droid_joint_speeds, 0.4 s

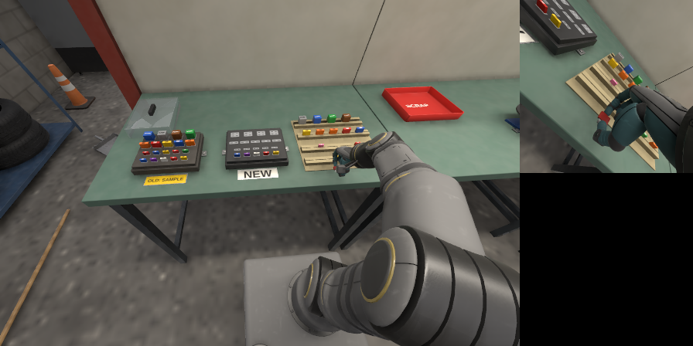R joints 24 -16 -7 131 29 35 -51, 385 -124 30, 0 0 -100, 100 0 0, 5, tips 14 26 91, 16 50 91, 5 37 55. Torso joints 403. Base. Camera 14 152 505, 62 -5 -78, -8 -100 0

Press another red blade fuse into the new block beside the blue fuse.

[-0.06, 0.08, -0.06, 0.11, 0.14, -0.16, -0.17, 1.00, 0.000, 0.000, 0.000, 0.000, 0.000, 0.000, 0.000, 0.000, 0.000, 0.000, 0.000, 0.000, 0.000]
